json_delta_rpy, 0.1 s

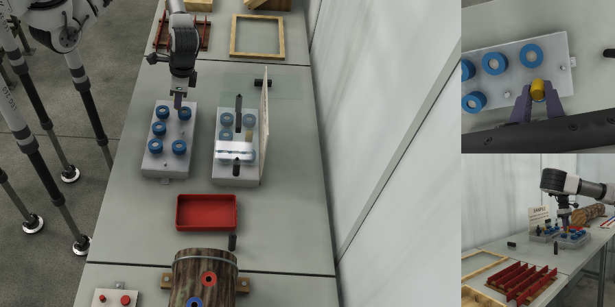R 574 38 104, -13 -3 -99, -32 95 1, 20. Base. Camera 988 -749 968, -18 60 -78, 94 34 4

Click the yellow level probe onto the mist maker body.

{"arm": {"position": {"x": 11.5, "y": -17.5, "z": -0.6}, "grip": 0.00}}
